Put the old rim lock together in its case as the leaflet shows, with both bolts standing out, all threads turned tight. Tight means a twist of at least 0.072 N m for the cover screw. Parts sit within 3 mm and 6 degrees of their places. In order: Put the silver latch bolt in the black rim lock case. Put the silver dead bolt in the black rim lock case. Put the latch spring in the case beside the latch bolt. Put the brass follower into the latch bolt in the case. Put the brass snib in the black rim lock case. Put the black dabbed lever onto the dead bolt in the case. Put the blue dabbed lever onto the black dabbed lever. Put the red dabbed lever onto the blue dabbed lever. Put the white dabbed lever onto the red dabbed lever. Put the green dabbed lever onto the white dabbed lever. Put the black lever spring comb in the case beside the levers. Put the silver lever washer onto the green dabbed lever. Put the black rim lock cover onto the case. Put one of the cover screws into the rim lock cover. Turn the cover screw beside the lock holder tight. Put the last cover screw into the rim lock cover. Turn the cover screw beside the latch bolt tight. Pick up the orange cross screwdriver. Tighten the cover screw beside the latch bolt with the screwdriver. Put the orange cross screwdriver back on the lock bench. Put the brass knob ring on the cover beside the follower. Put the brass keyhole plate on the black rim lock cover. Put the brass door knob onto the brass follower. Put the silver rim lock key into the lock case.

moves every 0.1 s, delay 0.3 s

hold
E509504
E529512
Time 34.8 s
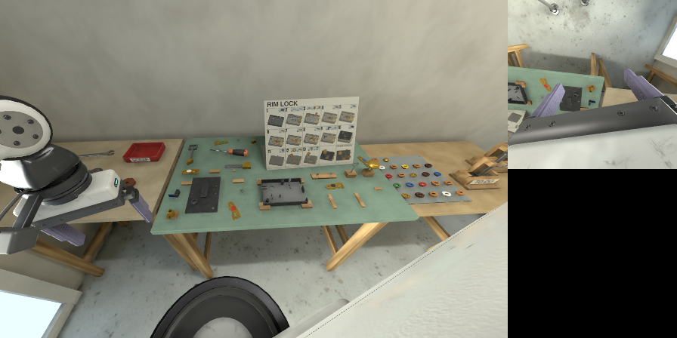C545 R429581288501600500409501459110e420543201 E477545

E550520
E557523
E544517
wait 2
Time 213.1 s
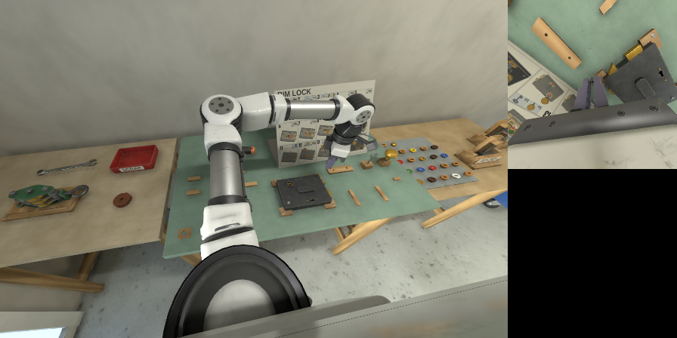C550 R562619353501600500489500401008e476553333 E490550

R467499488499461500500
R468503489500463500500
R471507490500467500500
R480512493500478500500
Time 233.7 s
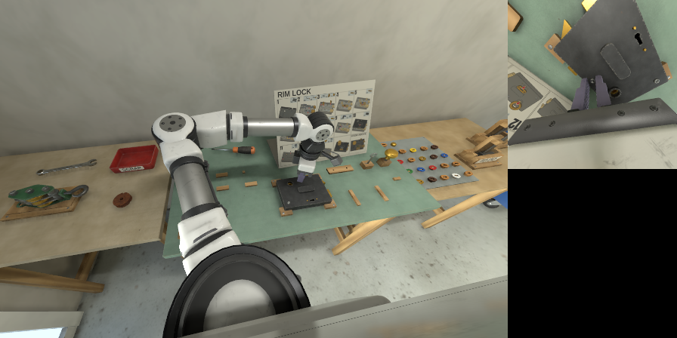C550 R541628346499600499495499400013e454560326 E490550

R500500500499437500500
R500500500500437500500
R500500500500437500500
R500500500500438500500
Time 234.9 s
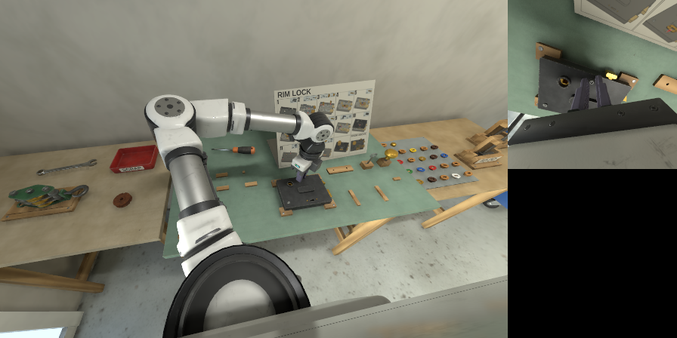C550 R542628346501600499555500583013e456549324 E490550

R500500500
hold
hold
R500500501500513500500
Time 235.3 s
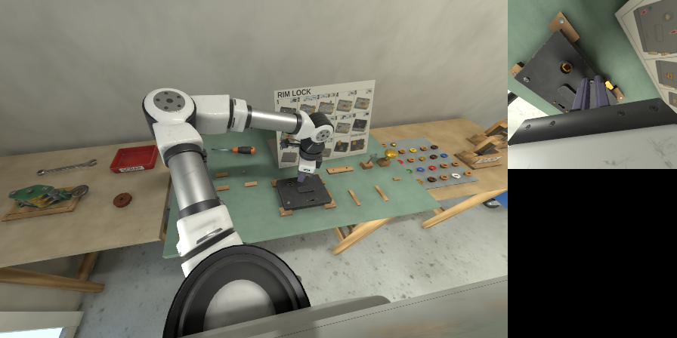C550 R542628346501600500524500597008e456547324 E490550

R500500501500537500500
R500500501500555500500
R500500501501562500500
R500500501501563500500
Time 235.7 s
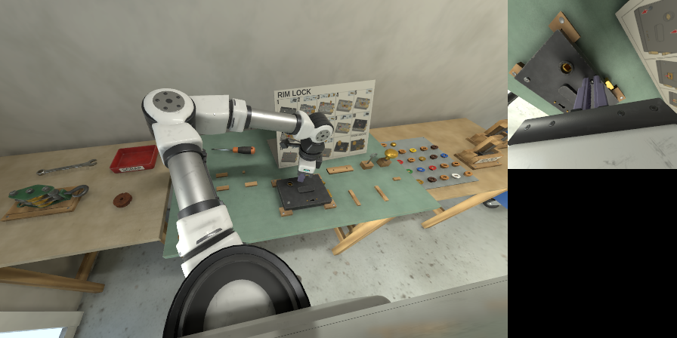C550 R541628346501600499534500594008e456548324 E490550

R500500501501563500500
R500500501501563500500
R500500501501563500500
R500500501500563500500
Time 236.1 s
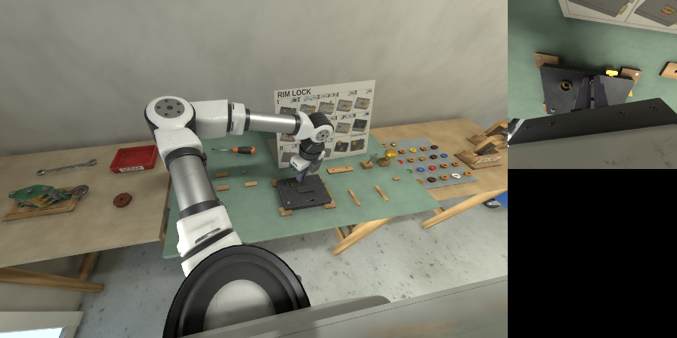C550 R542628346500600499593500536007e455553325 E490550

R500500501500563500500
R499500501500562500500
R499500501501562500500
R499500501501563500500
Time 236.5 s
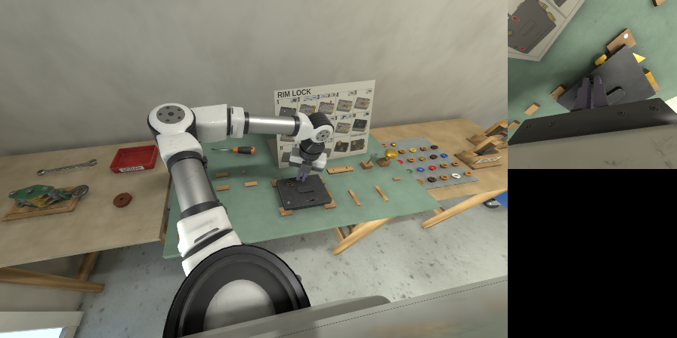C550 R542628346500600499588500452007e455557326 E490550

R499500501501563500500e498512501
R499500501500563500500
R499500501500563500500
R499500501501563500500
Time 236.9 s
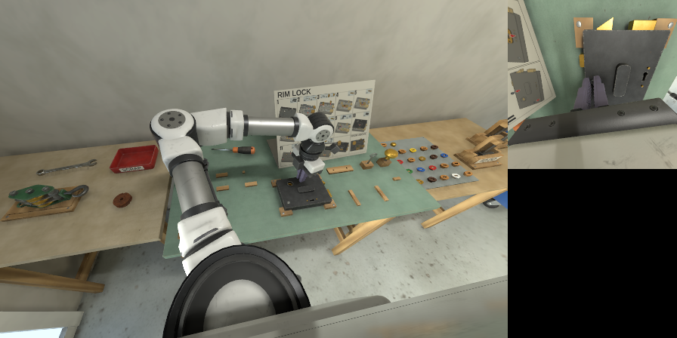C550 R542628346500600499520499402007e454560326 E490550

R499500501501562500500
R499500502501562500500
R499500502501563501500
R499500502501563501500
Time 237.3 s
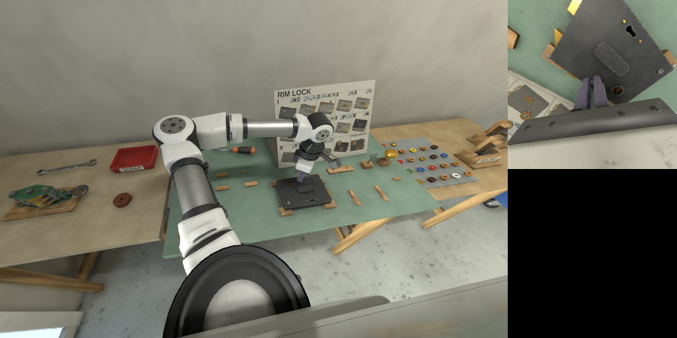C550 R542628346500600499438500422007e453564326 E490550

R499500502501563500500
R499500502501562500500
R499500502501562500500
R499500502501563500500
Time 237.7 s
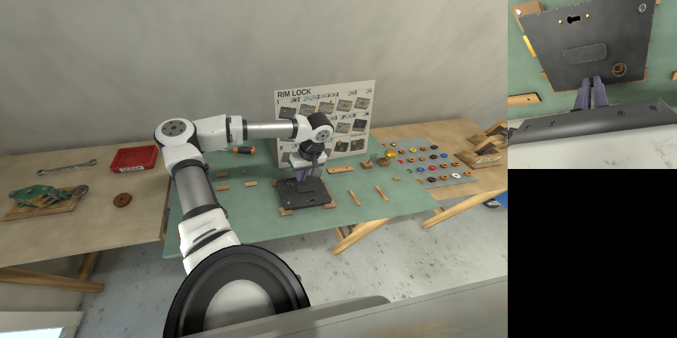C550 R542628346500600499400500497007e453566327 E490550

R499500502501563500500
R499500502501550500500
R499500502501527500500
hold
